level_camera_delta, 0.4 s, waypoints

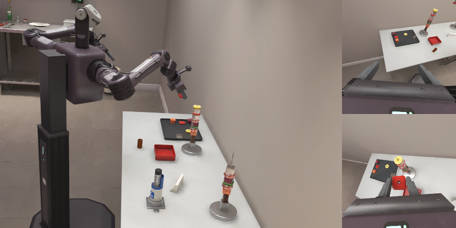R 118 582 1777, 42 76 50, 44 31 -84, 39. L -348 576 2312, 73 67 -15, -21 0 -98, 110. Base. Camera 950, 4 37 93, 100 -10 0

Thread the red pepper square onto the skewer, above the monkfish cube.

R521495395494517498498 L500500500 B500500500
